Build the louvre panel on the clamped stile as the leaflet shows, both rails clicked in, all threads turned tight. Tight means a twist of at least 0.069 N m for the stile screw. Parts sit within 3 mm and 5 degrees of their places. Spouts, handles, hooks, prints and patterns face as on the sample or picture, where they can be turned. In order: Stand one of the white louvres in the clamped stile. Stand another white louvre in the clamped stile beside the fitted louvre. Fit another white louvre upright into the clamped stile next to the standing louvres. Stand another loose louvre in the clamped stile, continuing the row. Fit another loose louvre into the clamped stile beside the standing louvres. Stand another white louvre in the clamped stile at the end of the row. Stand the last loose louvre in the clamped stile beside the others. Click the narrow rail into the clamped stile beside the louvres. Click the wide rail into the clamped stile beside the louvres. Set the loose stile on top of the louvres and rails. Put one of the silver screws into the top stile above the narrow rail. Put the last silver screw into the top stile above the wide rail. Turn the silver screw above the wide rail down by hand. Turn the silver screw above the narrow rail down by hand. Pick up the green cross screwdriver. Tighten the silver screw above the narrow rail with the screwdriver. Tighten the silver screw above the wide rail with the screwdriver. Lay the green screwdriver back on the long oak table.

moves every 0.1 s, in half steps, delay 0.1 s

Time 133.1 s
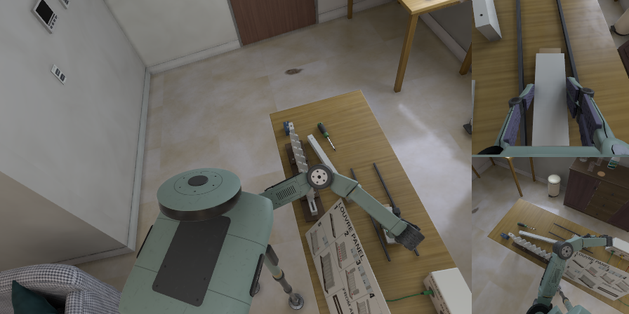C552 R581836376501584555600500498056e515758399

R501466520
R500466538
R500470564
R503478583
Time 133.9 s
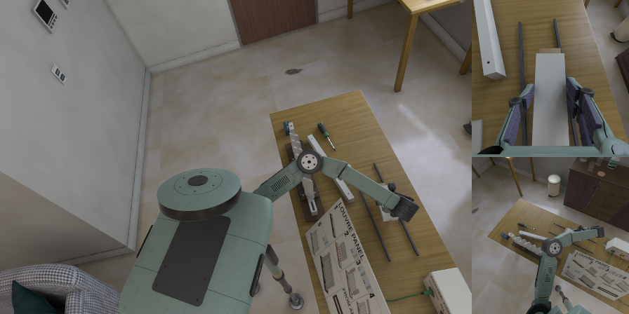C552 R581825400501584554600500498056e507753415

R502486560
R502494534
R501496514
hold
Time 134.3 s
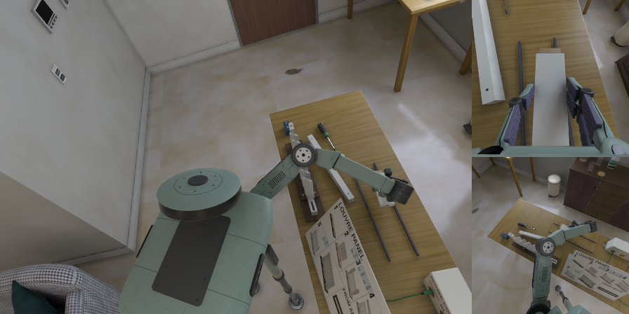C552 R582822413501584554600500498056e504751421

hold
R500500500
hold
B502502499
B505506499
B508510498
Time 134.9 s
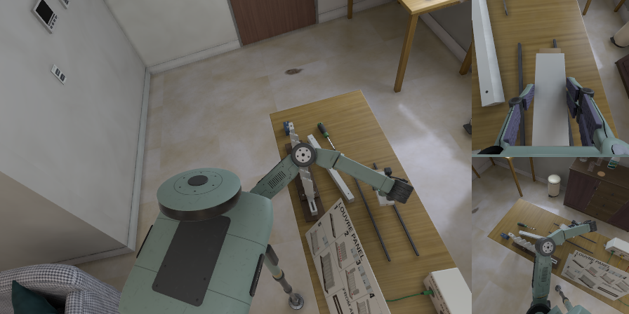C552 R582822413501584555600500498056e503751422

B511513497
B514517496
B516521495
B519524495
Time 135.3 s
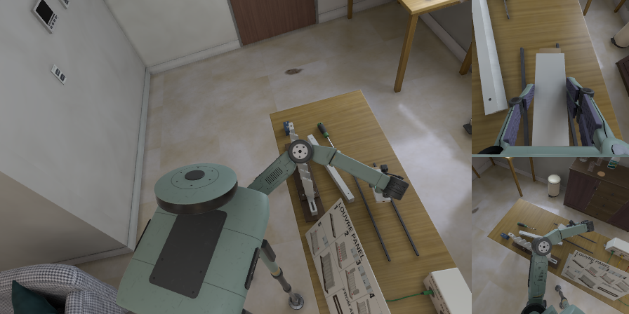C552 R579822418501584555600500497056e500751427

B522528494
B525531493
B527533492
B529535492
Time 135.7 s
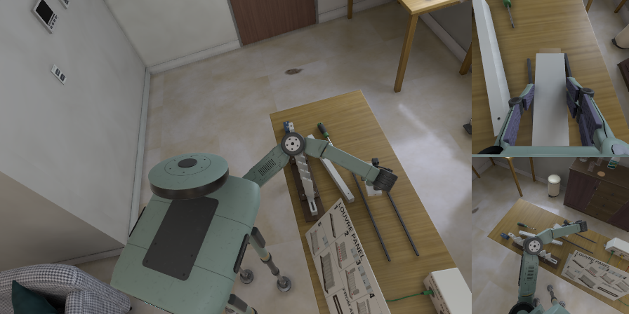C552 R572822428502584555600500495056e494751438

R500500500 B530538492
B531539491
B533541491
B535542491
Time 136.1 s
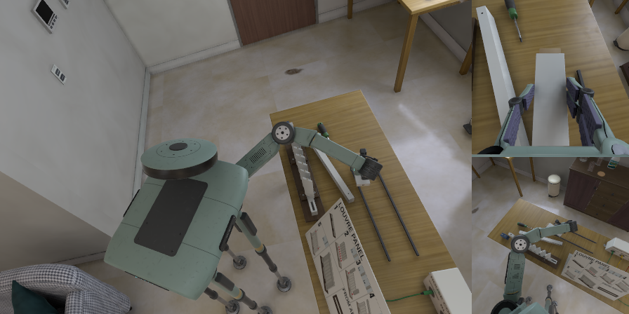C552 R564822442504584554600500493056e486751454

B534542491
B534542490
B535544490
B536544490
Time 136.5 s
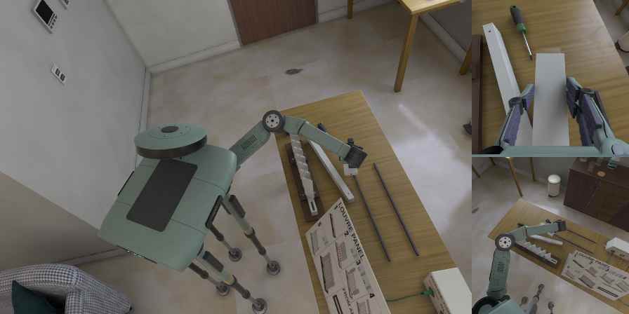C552 R554822460506584554599500489056e475751477

B535543490
B534541490
B532539491
B530538492
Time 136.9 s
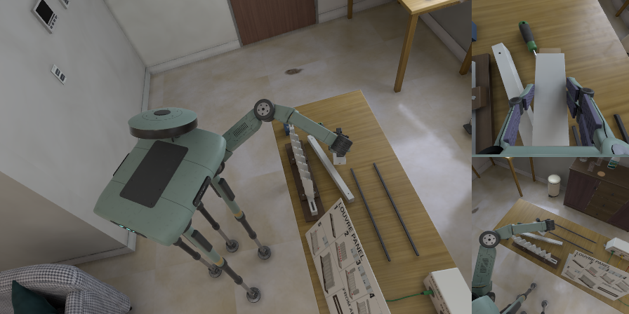C552 R546822475507584554599500487056e469751492

B529537492
B528534492
B526531493
B523528494
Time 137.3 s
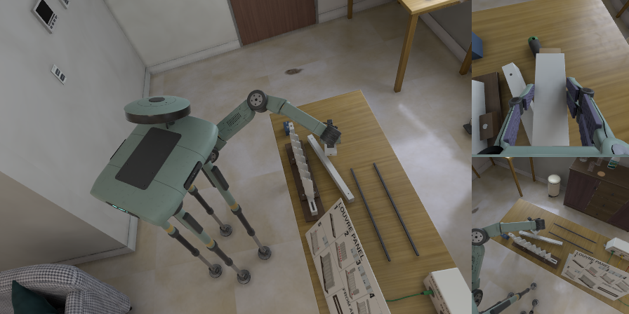C552 R539822489508584554599500484056e462751508

B520525494
B518522495
B515519496
B512515497
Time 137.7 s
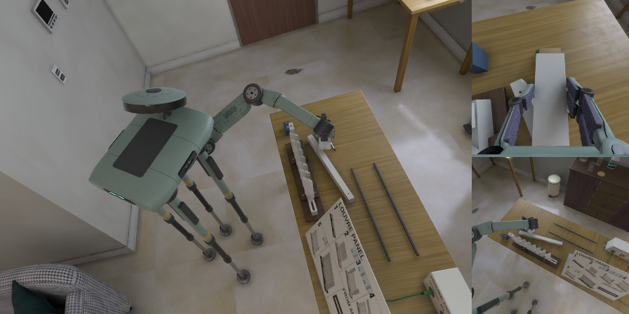C552 R534822501509584554598500482056e457751522

B509511497
B506507498
hold
hold
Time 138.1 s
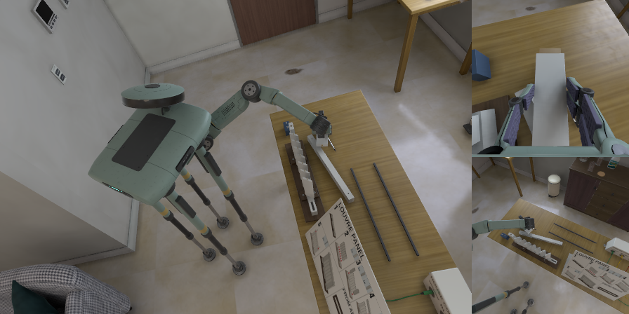C552 R532822504510584554598500482056e456751525

hold
hold
hold
R503492495504508502500
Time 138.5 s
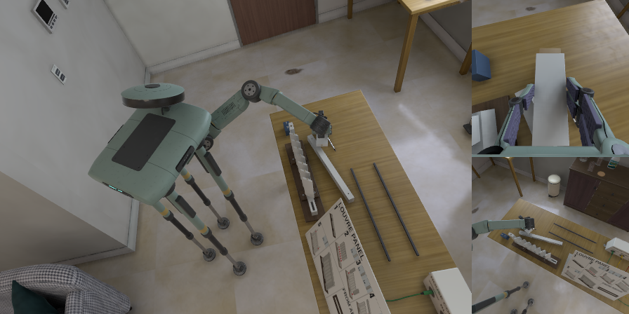C552 R532822504510584554598500482056e456751525

R507484489507516505500
R511472481511528507500e504502492
R514462473516540510500e504500489
R516454469520548512500e501486482
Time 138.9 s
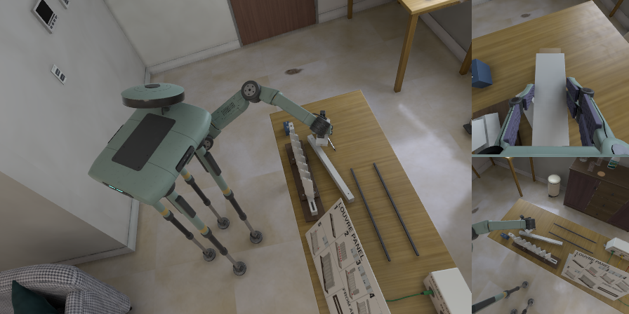C552 R533818502514582556595505470056e456751524

R517450463520550512500e499486486
R514450460520550512500e500492490
R513450459522550511500e498488488
R511448453523550512500e500492490
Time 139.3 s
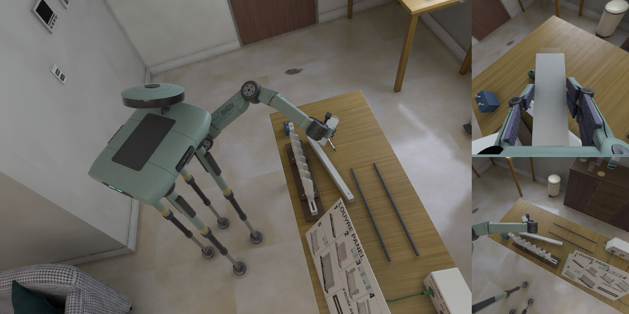C552 R537808494529575560576520439056e456749521

R507446448521550514500e499492493
R503448443521550514500e501496494
R499448439522550511500e500494490
R494448433523548512500e501498489
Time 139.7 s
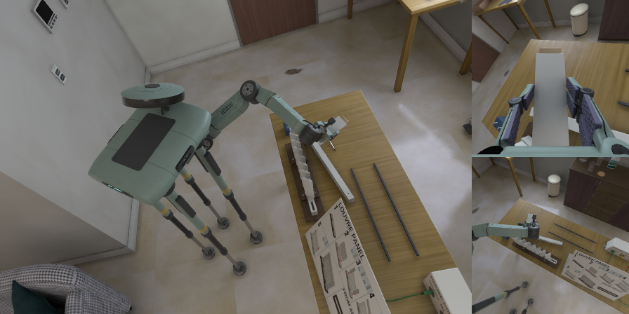C552 R539796483545568558545538419056e456747519

R488446425523550512500e499490483
R482450420523550512500e501490479
R477450414526550513500e504494476
R472456415526546513500e503490472
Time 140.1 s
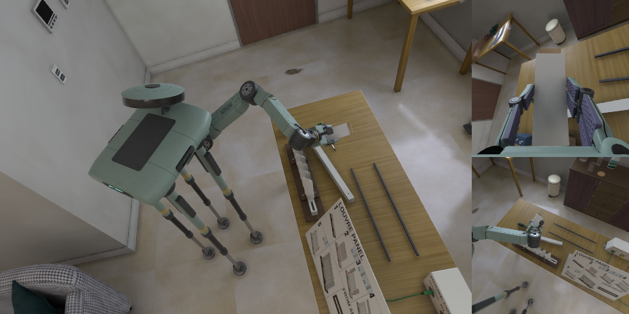C552 R536784466559564549509555417056e456745515

R468460410526546513500e505498468
R463464409526548513500e504496466
R460470409527548514500e498484463
R457474411528546513500e501492460
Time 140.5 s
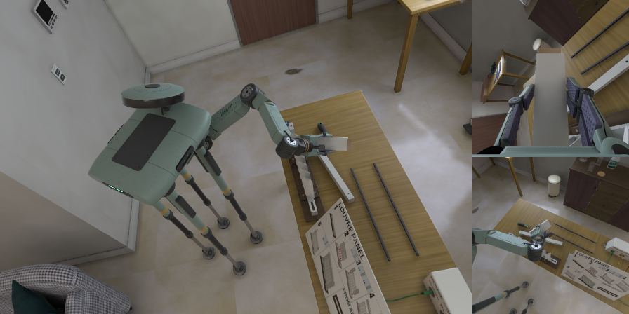C552 R528774444570562536470571436056e457743506

R455478413528546513500e507506461
R456484417530544512500e501498460
R453490420530546512500e496488460
R454496424532544510500
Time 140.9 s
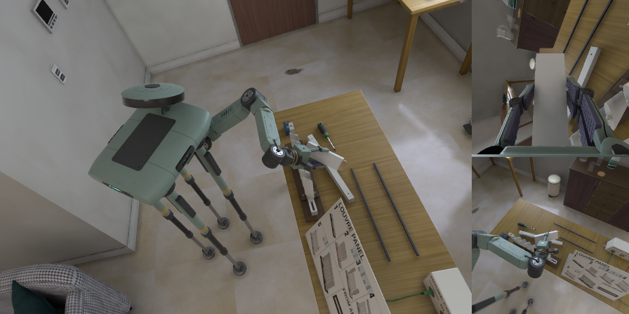C552 R519770427574562527448578464056e458743499

R455498428532544510500e501502460
R457506437533542512500e508516465
R457512440534544511500e504510466
R459514446538542508500e498500468
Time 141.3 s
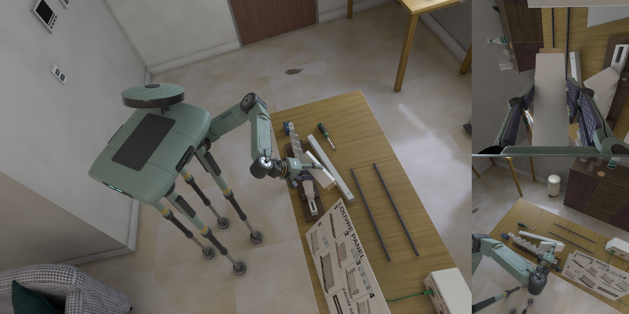C552 R509770411576563517436577503056e458743491

R462518453538540508500
R466526458538542508500
R470532465538540508500
R472536471539540507500
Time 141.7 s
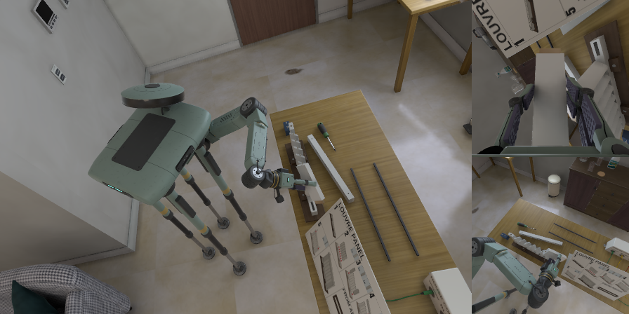C552 R501775400576564511439566544056e457742484

R476540480539538504500e511526486
R481548489542538502500e515534490
R487554497542536502500
R495558507543534499500
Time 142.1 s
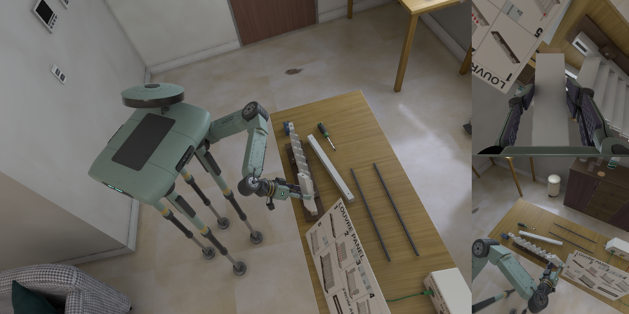C552 R495784396577564508455544578056e458746481

R501562514543532496500
R513566523545530495500
R521562526541528493500
R522544521529520495500
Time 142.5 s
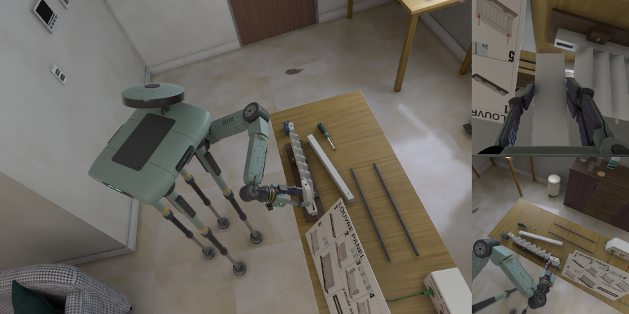C552 R497799399581558509481511598056e459748482

R517526512517512496500e509520505
R512512506509504498500e509520505
R504502502e503508500
R500498500502500499500
